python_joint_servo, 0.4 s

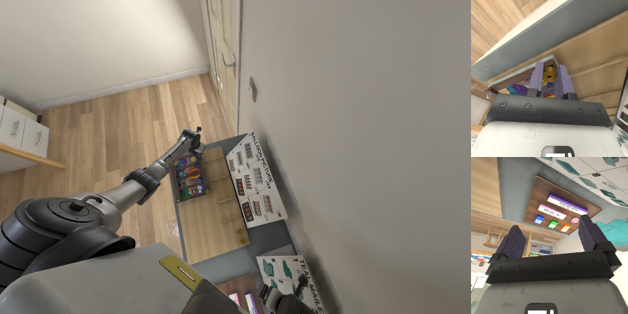R joints -48 -5 0 141 0 -105 1, 75 -210 1077, -20 7 -98, -7 -100 -6, 94. L joints 8 23 -5 60 25 -69 5, 411 431 877, 0 0 -100, 21 -98 0, 23. Torso joints 673. Base. Camera 207 31 1796, 30 20 -93, 56 -83 0
right.servo_j([-0.838, -0.079, -0.001, 2.469, 0.007, -1.840, 0.011])
right.gripper.move(0.094)
left.servo_j([0.148, 0.400, -0.087, 1.044, 0.437, -1.202, 0.079])
left.gripper.move(0.023)
torso.move(0.673)
base.move(0.000, 0.000, 0.000)

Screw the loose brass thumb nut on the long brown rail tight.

right.servo_j([-0.838, -0.080, -0.002, 2.469, 0.006, -1.839, 0.011])
left.servo_j([0.174, 0.522, -0.332, 1.046, 0.611, -1.130, -0.732])
left.gripper.move(0.000)
